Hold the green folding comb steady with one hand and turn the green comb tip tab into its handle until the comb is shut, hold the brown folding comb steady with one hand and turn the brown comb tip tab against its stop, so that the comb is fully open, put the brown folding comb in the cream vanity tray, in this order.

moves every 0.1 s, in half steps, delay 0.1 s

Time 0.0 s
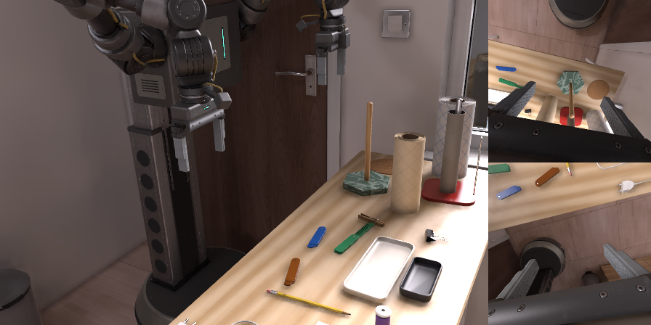C522 R475593482500600500444500417110e419497494 L558576571500600500557500582110e544482633

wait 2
R496498497500502500500
R491496496
R485494493501506497500
R481492490501508497500
R475490488501510497500
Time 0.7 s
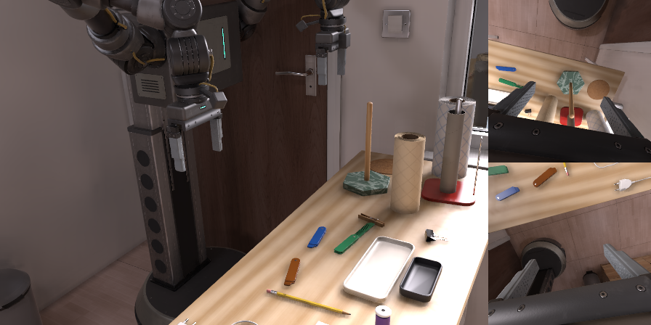C522 R473592481501600500441501419110e416498494 L558576571500600500557500582110e544482633

R470488487501512497500e462498505
R463488486503514496500e454498507
R459488488503514494500e449502507
R457490487505516493500e442510507
R455492488505518493500e439516506
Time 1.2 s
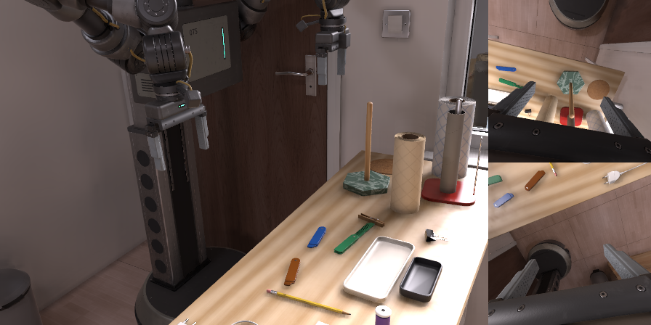C522 R464589478505600502433505426110e406498495 L558576571500600500557500582110e544482633

R452496492508520493500e437522505
R453500498510518492500e435528506
R455506502512518489500e433534507
R458510507514518488500
R466516512517518489500
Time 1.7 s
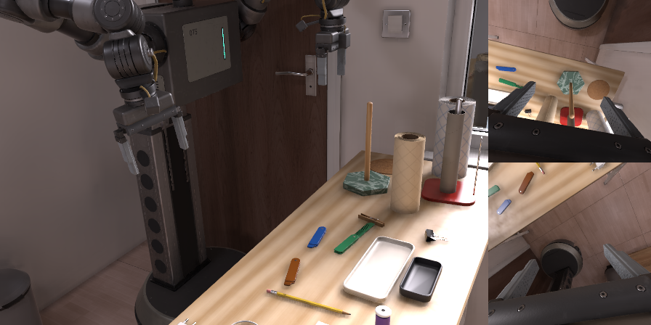C522 R452589477515599509423517439110e389504496 L558576571500600500557500582110e544482633

R472522520518516488500
R481526524520514487500e448562501
R491526530520510487500e457562501
R501528536522506486500e464570497
R514530542524504485500e473582492
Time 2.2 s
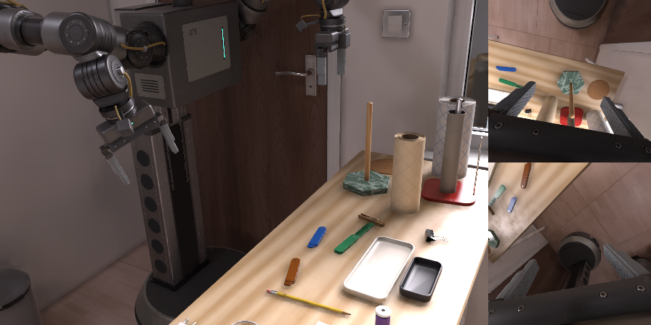C522 R447595482528593522419535453110e375519497 L558576571500600500557500582110e544482633

R525530546525500484500e487584489
R534528550526496486500e496584484
R546522555526492486500e514586479
R555516559523490488500e526580477
R561510562523484488500e538576474
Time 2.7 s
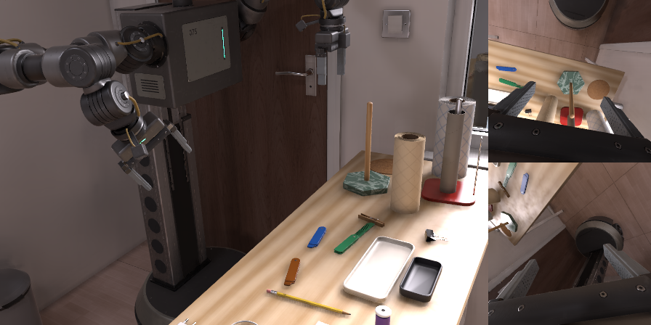C522 R455601494539582543426555461110e372540494 L558576571500600500557500582110e544482633

R565504565521480488500e553568471 L501500502
R569496563517476489500e563554473
R569494563513472491500e575544470
R572490561508468489500e586532469
R573492558501464486500e591520471
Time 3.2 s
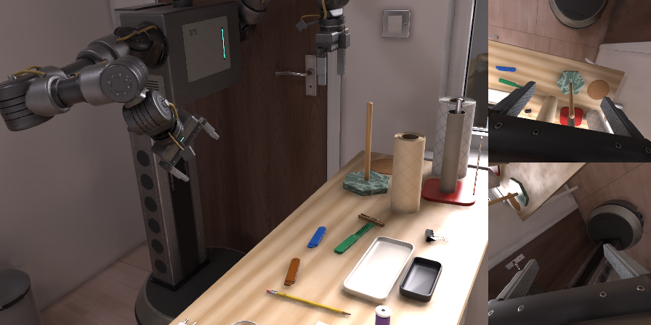C522 R472602510535570562440568457110e386556487 L558576571500600500557500582110e544482633

R574496555495458482500e597508474
R573500549488454479500e603496476
R571502543482450476500e605480479
R569506538478448473500e601468485
R565506531475446475500e604458493
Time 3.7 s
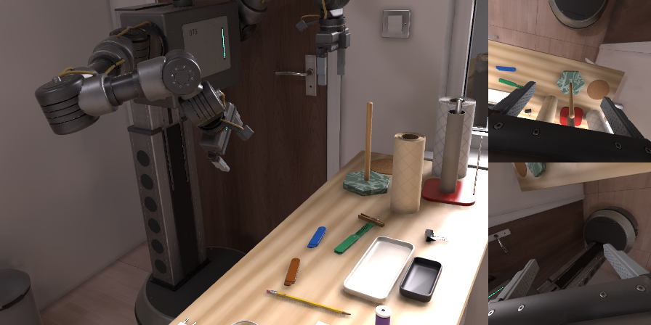C522 R492602524520572566479569431110e416555480 L558576571500600500557500582110e544482633

R558506523471448477500e598448496
R552506512470450478500e588438502
R546504505468452479500e579428511
R540500494467452482500e575424516
R535496485467456486500e565420519
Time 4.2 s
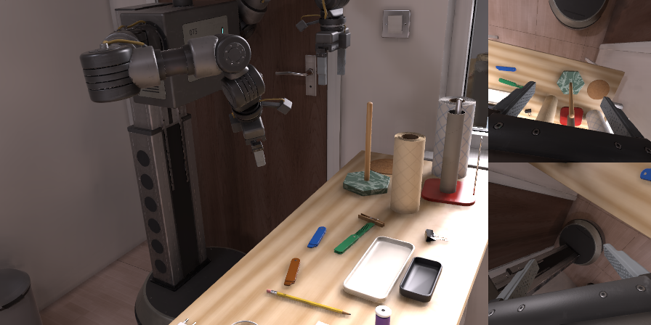C522 R504603527509584554521551417110e435543480 L558576571500600500557500582110e544482633

R530494476466460489500e559422525
R525492470467462490500e548424526
R520488466468466492500e541424530
R518484463469468494500e535428531
R515480460470472496500e529432532
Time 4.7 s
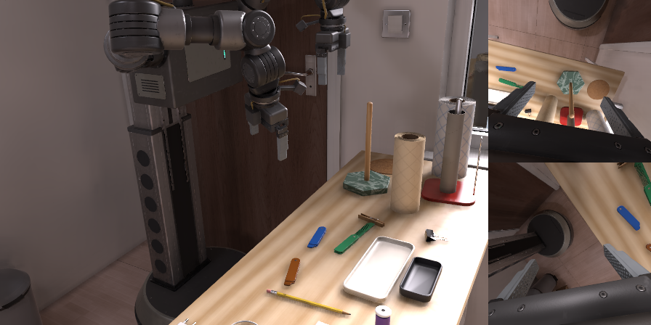C522 R511601519502596528556522420110e450520488 L558576571500600500557500582110e544482633

R512478459473476497500e524440530
R510478460474478498500e518446529
R508480464477482499500e515452528
R505480468479484500500e512458526
R503480471484488500500e506466519
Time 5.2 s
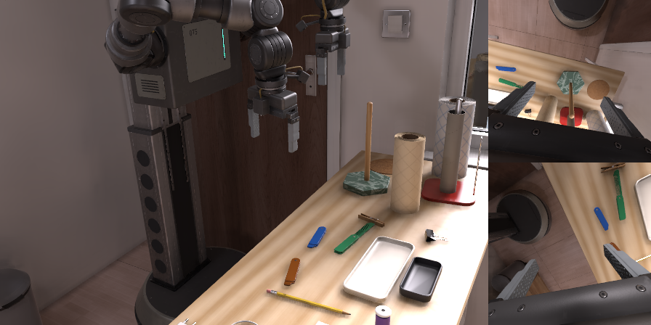C522 R514596510500600509569506428110e455509494 L558576571500600500557500582110e544482633

R503484476488490500500e504474516
R502488483491494500500e504480511
R501492490494496501500e505488509
Re502494504
hold
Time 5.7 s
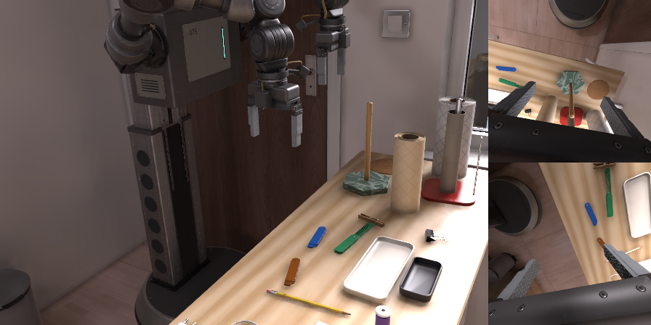C522 R514593505500600500574500432110e456503498 L558576571500600500557500582110e544482633

hold
R513508499499500498460 L508494486498482505460
R530518500499500498460 L518490474496464509460
R543524499502500499460 L520490471497448515460
R548528501502500499460 L518492474498438517460
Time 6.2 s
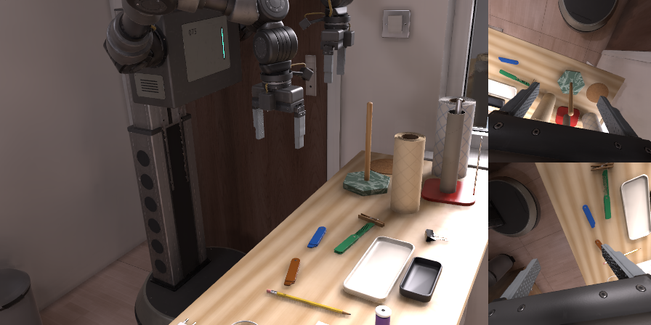C522 R519596505500600500574500432089e461505499 L560574567494600498538504592083e547485632

R552530499501500497460 L514492476500432521460
R555530500501500497460 L509490479501430522464
R559532500501500497468e551542511 L507490480502430524500
R564532499501500497500 L508492482504430523500
R564534499502500495500 L509494484508430523500
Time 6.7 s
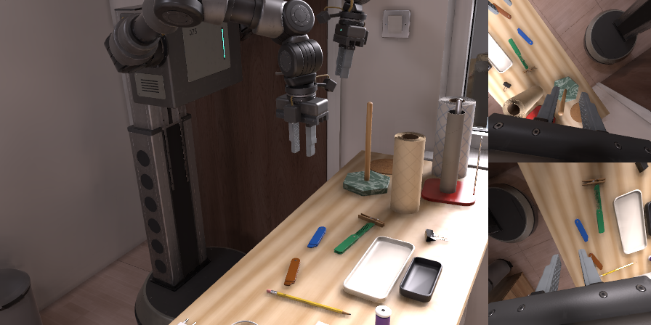C522 R532603505502600501574500432028e470511501 L563572562480598492483505598034e555492632

R564534499502500495500 L507494485510432526500
R561534499502500495500 L505492484513434527500
R561532499502500495500 L507492483515434528500
R563532498502500495500 L507492483515434528500
R564534499502500495500 L507494483518434529500
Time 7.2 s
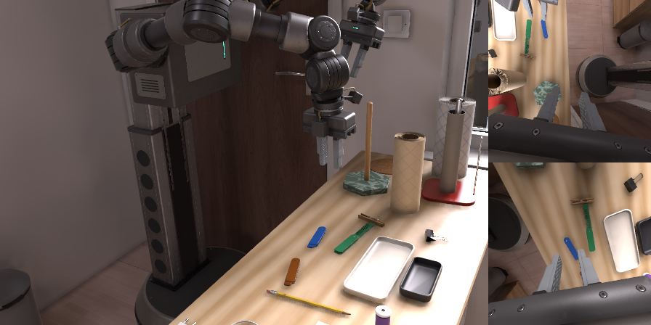C522 R549612504506600504574498432028e486523508 L565570557463592485428482567034e561502630

R562534500502500495500 L508492482522436531500
R559534500502500495500 L510490481523438533500
R554532498502500495500 L507490480524440532500
R546530497502500495500 L509490479526440531500
R538528499502500495500 L511490478525446529500
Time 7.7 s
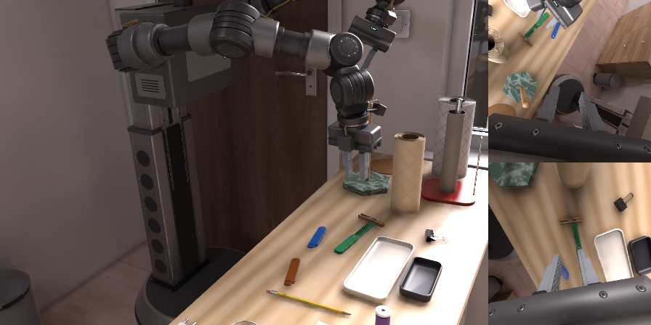C522 R562620504509599505574497432028e496532516 L567568553450584479414453520034e561509624

R532528501 L513490477524454528500
R523526501501500497500 L515490473520464523500
R516522500501500497500 L516490475516474516500e491532475
R508514498 L512492484508484510500
L503496494
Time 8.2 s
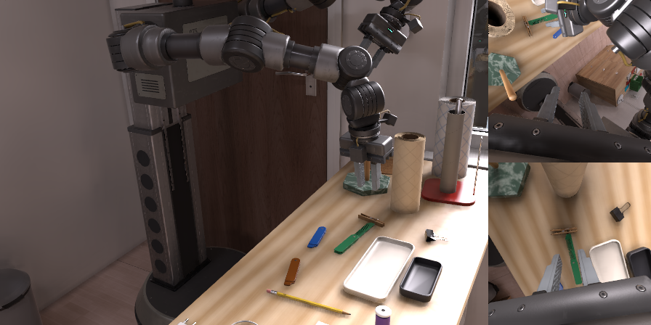C522 R569626504512599507574496432028e502541523 L571566547441577476424437483034e556518615

hold
L498500501500500500500
hold
hold
R500504500 L500504500
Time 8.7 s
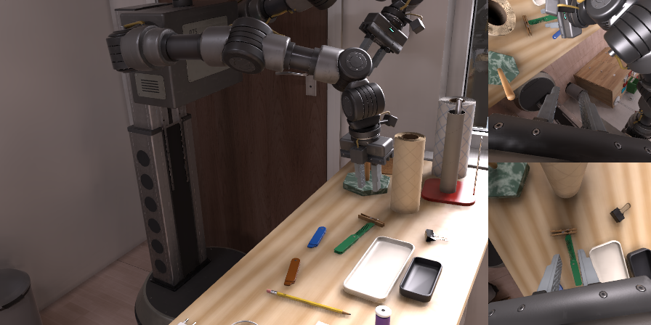C522 R569626504512599507574496432028e502542524 L571565546441577475425436481034e557518615

R500516500e500522500 L501518502e500518500
R500534500e500540500 L501534502e500536500
R500550500e500552500 L500550500e500550500
R500554500e500552500 L501554497e500550500
R500552500e500552500 L500552500e502548499
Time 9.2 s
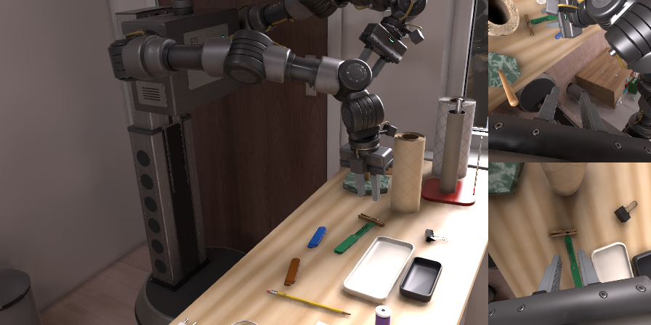C522 R569634504512599507574496432028e502548524 L571573546441577475425436481034e557524615

R500542500e500544500 L498540501e500542500
R498526501e499528498 L498524501e498530501
hold
R500498500
hold
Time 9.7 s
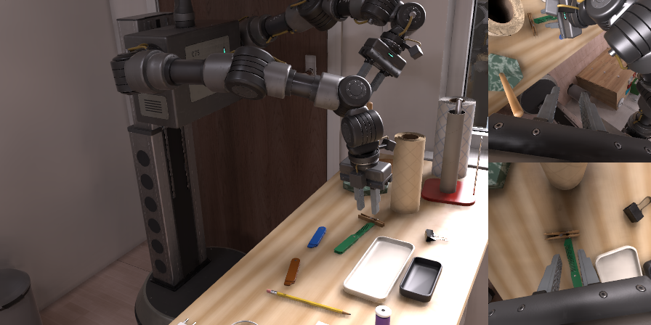C522 R569641504512599507574496432028e502557523 L571580546441577475425436481034e557534615

hold
hold
R500516500
R501532502
R503542501
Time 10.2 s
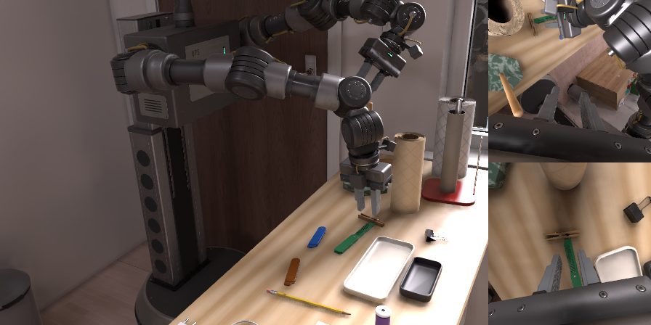C522 R569644504512599507574496432028e503560524 L571580546441577475425436481034e557533615

R504540500
R503536501
R499530503
R500524500
R500520500
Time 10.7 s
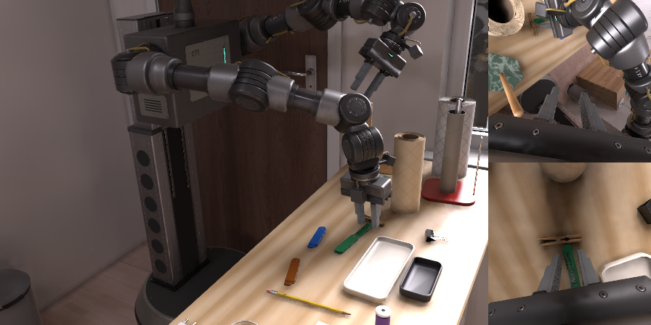C522 R570653504512599507574496432028e504567527 L571580546441577475425436481034e557533615

R500514500
R500508500
R500510500
hold
hold
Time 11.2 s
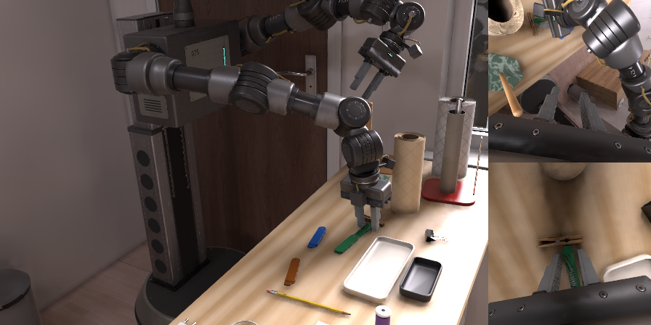C522 R570654504512599507574496432028e504568527 L571580547441577475425436481034e557533615

R500506500
R500504500500500500472 L502500499
hold
hold
hold
hold
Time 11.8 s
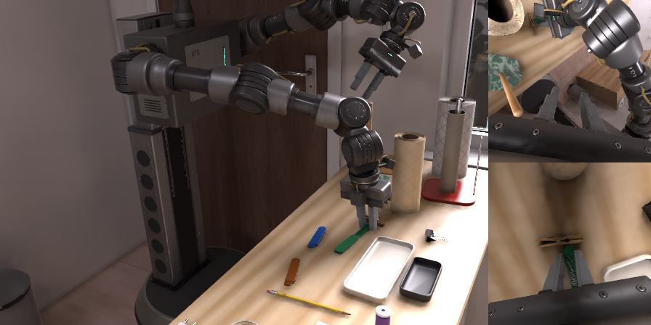C522 R569654504512599507574496432017e504568527 L571580547441577475425436481034e557533615

hold
R501500497
R501482497
R500460500499498498500
R496434514500490496500
R489418534500480488500
R484406559502466478500
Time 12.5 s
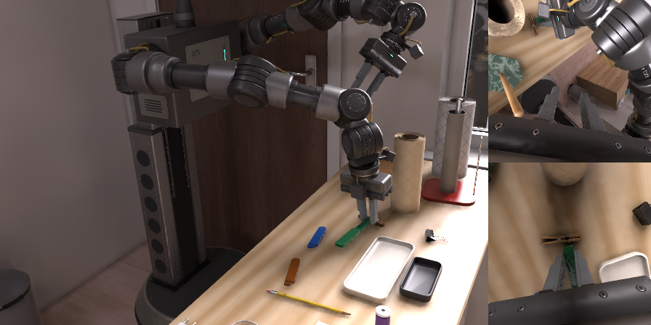C522 R569645506514599507576494436017e499556519 L571580546441577475425436481034e557533615

R481402577502454470500
R477402592500446463500
R476404602498442458500
R475408609494440455500
R475412609490442453500
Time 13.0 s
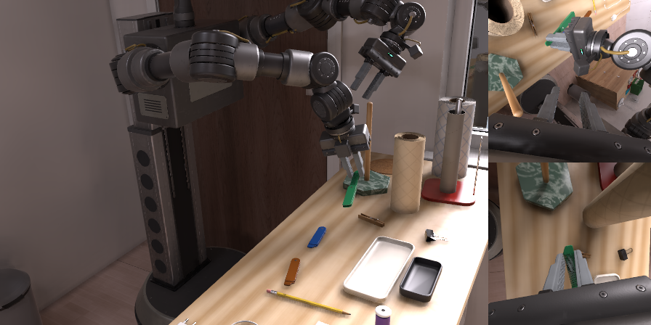C522 R565623524535593514590471468017e481542503 L571580546441577475425436481034e557533615

R476412611485442451500
R479412612482444451500
R484412612479448450500
R491412605479456452500
R508418585483468464500
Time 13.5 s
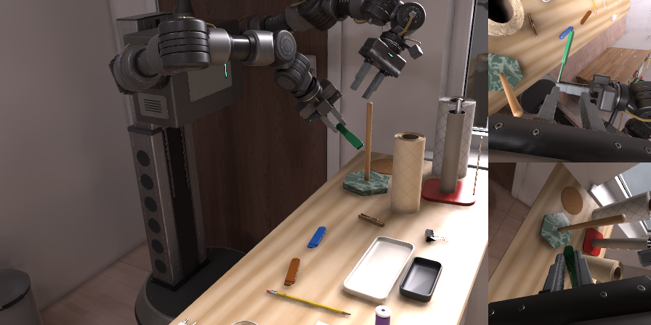C522 R560601552561575526573434516017e469535497 L571580546441577475425436481034e557533615

R524426560490480478500
R531442536
R528456519498498496500
R518476508
hold
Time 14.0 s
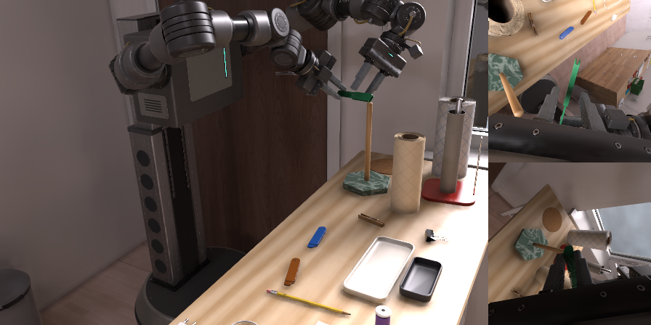C522 R564584566569565530556425533017e472527502 L571580546441577475425436481034e557533615

hold
hold
L500500500500500500466
hold
hold
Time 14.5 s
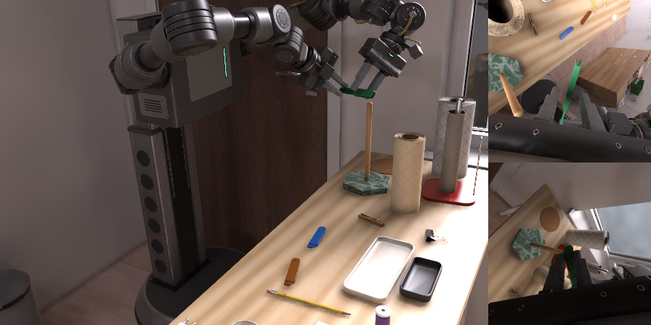C522 R565583566570565530556424533017e473527502 L571580546441577475425436481034e557533615

hold
hold
R500500500500500500500
R500502500497498499514
R497506499492494498513e499492503
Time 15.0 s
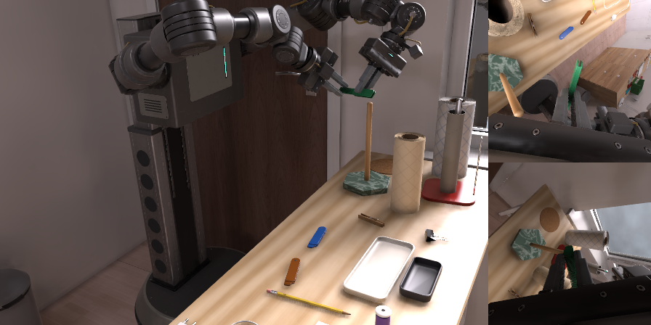C522 R565583566570565530556424533017e472527502 L571580546441577475425436482007e557533615

R493512495482488496500
R487518489474480494500
R485524485466474491500
R482530480457468487500
R481532478450464484500
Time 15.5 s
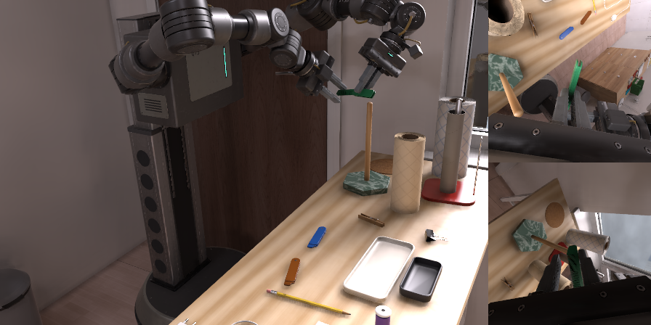C522 R563586564569567528547429553030e472526502 L571580546441577475425436481007e557533615

R481534474446462480500
R482532471442460477500
R483532466442458477500e482508485
R487530459443456479500
R491524455444454481500
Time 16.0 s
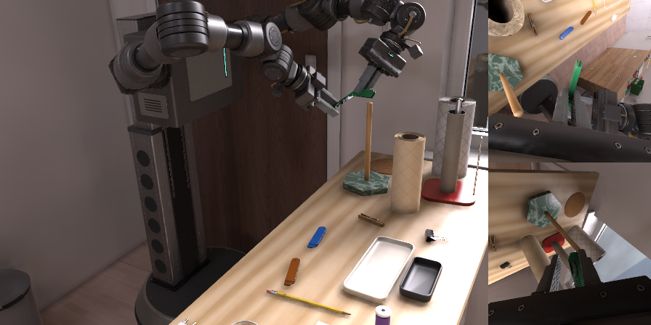C522 R559594557573566520512459590030e469528499 L571580546441577475425436481007e557533615

R498518451445454482500
R505508447446454484500
R511500446446454484500
R518494449444452485500
R523488451444452485500e486486499
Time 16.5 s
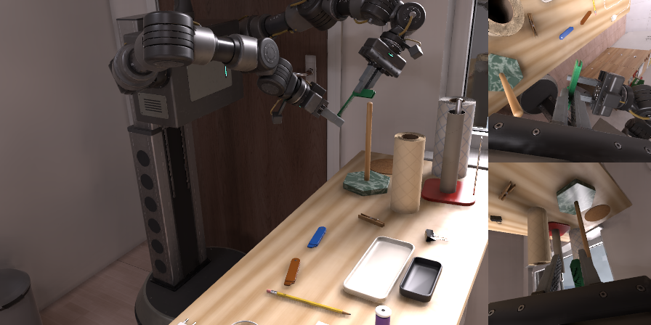C522 R559598545575564518471507595030e462532494 L571580546441577475425436481007e557533615

R528480455445452487500e494480506
R532474458445452487500e500480509
R534470466445454487500e503480510
R536466469444454485500e509474516
R537464475444452485500e513472520
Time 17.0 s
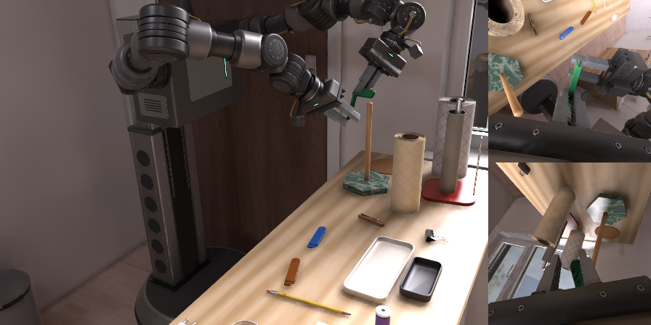C522 R566593533575564519440551562030e460528495 L571580546441577475425436481007e557533615

R536460483444452485500e515470524
R536458491444452485500e520468528
R535458497447456486500e521466530
R531462503453460489500
R526468506460466490500
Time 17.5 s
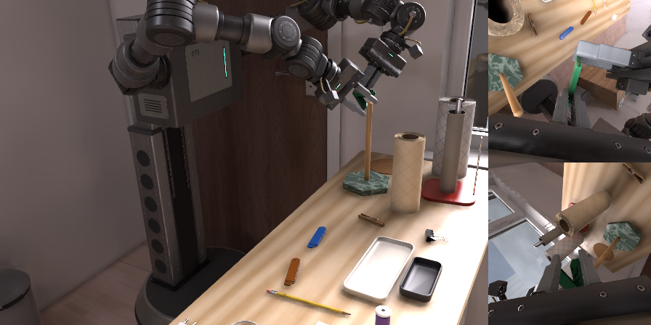C522 R575583529575564519435576503030e465520501 L571580546441577475425436481007e557533615

R520474507468472492500
R515480506476480493500
R510486506484486495500
R503494505489492497500
R494502506
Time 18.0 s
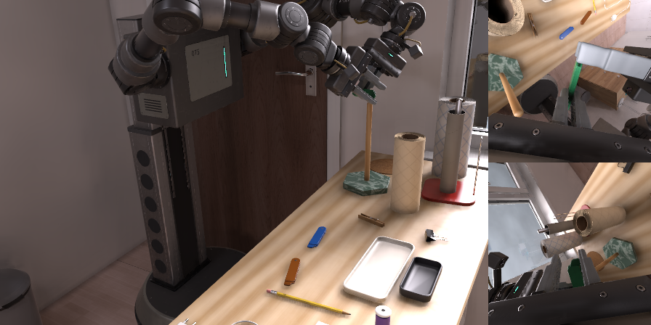C522 R580577531575564519443576468030e468515506 L571580546441577475425436481007e557533615

R486506512500500500500
R483506523
R487504526
R493502517
R497500506500500500470
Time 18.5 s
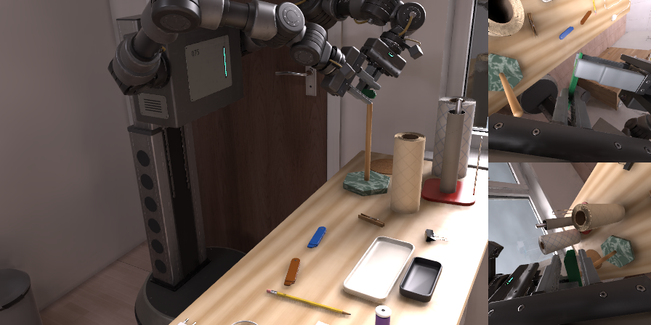C522 R577578535575564518444576466030e467514506 L571580546441577475425436481007e557533615

hold
hold
hold
hold
hold
